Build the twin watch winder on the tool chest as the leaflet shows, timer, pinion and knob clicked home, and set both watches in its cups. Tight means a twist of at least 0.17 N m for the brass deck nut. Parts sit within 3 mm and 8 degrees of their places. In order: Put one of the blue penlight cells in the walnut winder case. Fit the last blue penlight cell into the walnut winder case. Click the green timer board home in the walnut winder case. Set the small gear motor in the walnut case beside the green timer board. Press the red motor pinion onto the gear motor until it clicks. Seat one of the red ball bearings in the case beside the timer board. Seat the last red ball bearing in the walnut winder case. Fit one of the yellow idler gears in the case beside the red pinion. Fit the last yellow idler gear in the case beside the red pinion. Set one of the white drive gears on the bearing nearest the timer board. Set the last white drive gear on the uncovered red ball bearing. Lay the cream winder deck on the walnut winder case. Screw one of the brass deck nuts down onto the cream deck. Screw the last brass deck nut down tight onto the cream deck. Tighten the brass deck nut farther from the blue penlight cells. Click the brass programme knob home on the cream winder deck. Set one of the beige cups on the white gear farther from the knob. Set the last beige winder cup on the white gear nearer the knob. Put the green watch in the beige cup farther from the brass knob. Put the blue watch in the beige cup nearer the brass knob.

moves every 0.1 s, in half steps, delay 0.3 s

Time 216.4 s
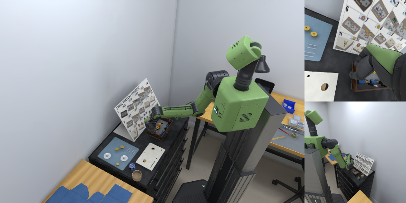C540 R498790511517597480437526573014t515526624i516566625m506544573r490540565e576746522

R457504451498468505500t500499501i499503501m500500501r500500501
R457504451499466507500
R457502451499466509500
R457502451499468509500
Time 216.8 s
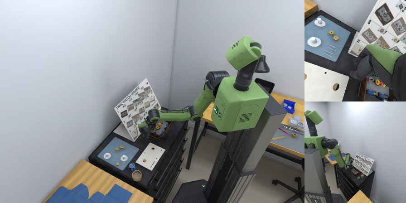C540 R489791501518597481420526555012t515527624i515565625m506544574r490540566e571747514

R455502451500468511500
R454504454502468510500
R454504454503468512500
R453502452503468512500
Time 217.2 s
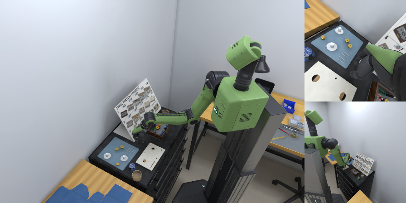C540 R481792492517597485409522536015t515526625i515568625m506544574r490540566e567747508

R452502455505470513500
R452502455505470513500
R452504455506470515500
R454506456506472515500
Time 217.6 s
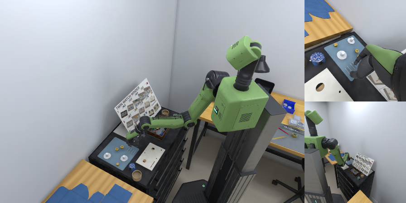C540 R470792482512599491402514513015t515526625i515568625m506544574r490540566e560746500

R465514467507478512500
R476520477504484509500
R488516487502492506500
hold
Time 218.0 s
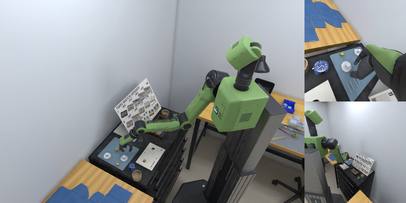C540 R459794472503600498401503490015t515526625i515568625m506544574r490540566e552742493

hold
hold
R500516500
R498534501
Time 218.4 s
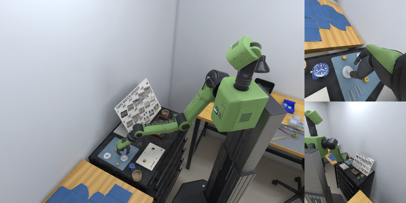C540 R456796470500600500401500484015t515526625i515568625m506544574r490540566e551742491

R498536501
R500528500
R500516500
hold
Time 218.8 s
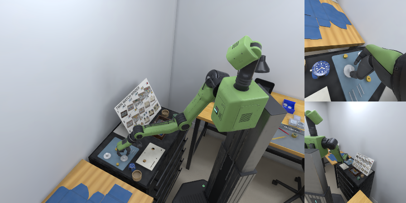C540 R456802470500600500401500485015t515526625i515568625m506544574r490540566e550741491

hold
hold
hold
hold
hold
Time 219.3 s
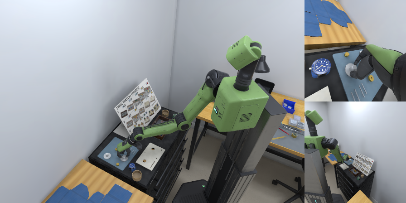C540 R456804470500600500401500485015t515526625i515568625m506544574r490540566e550741491

R498500501
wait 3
Rt500506500i500495500
hold
Rt500506500i501494500
Rt500505500i501494500
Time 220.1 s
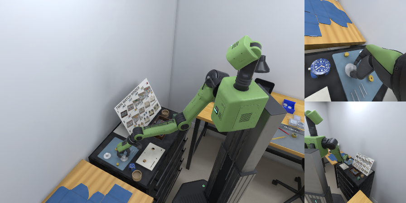C540 R456804470500600500401500485015t515526625i515568626m506544574r490540566e550741491

Rt500505500i501494500
Rt500502499i500498499
Rt501506498i501494498m500500499r500500499
Rt501511496i501490496m500500497r500500497
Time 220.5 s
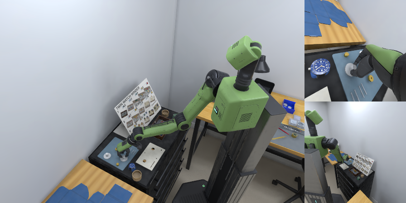C540 R456804470500600500401500485006t515532625i516562626m506544574r490540566e550741491

Rt501512496i502489496
Rt501512496i502488496m500500497r500500497
Rm500500497r500500497
Rm500500497
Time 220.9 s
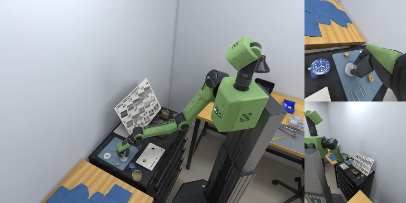C540 R456804470500600500401500485004t515533624i516561625m507544572r490540564e550741491

Rm500500497r500500497
R502490499
R503472501m500500497r500501497
R515462516498506501500
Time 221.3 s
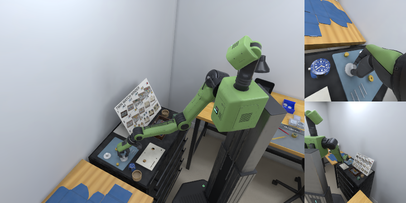C540 R456804470500600500401500485004t515533624i516561625m507544569r490540561e550741491

R537466543496516500500
R556478564494524500500m500500497r500501498
R564486574493526503500
R567490576494526502500
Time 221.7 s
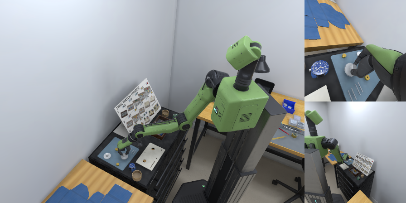C540 R458798472499600499401499488004t515533624i516561625m507544566r490541558e552742492

R569490576496524501500t501511497m500501499r500501499
R569490576497524503500
R569492576499522503500
R569490576501520502500
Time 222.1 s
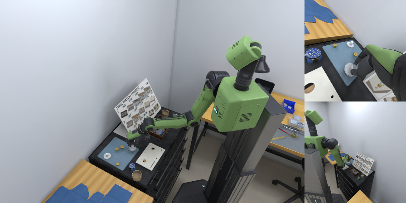C540 R472795488497600495400497507004t515533624i516561625m507544563r490542556e567747504

R568490574500518500500
R568490574502516499500
R568490574504514499500
R568490572506514498500
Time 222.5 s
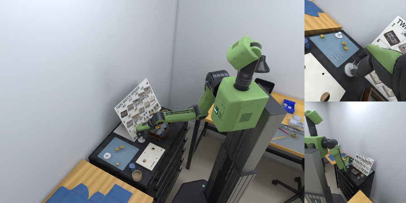C540 R488792506494600495403495524004t515533624i516561625m507545563r490543556e586746524

R565492571507512495500
R555498562507508495500
R539510545507502495500
R523514525
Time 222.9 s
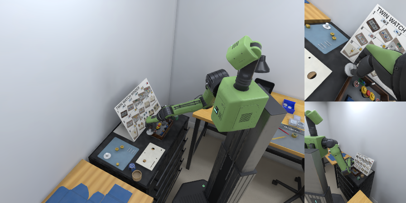C540 R503790521495600499406496534004t515533624i516561625m507545563r490543556e597737542

hold
R503502501
hold
hold
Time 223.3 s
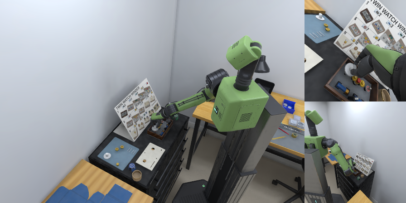C540 R509792528497600501406497535004t515533624i516561625m507545563r490543556e601732549

hold
R500506500
R502512499500498500500
R502514499500496500500
R502512499
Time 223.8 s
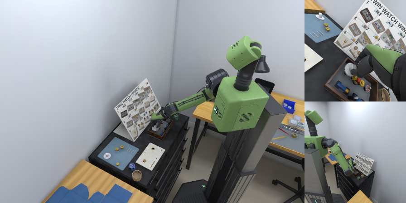C540 R509793528497600501406497535004t515533624i516561625m507545563r490543556e601732548

hold
R499502498
hold
hold
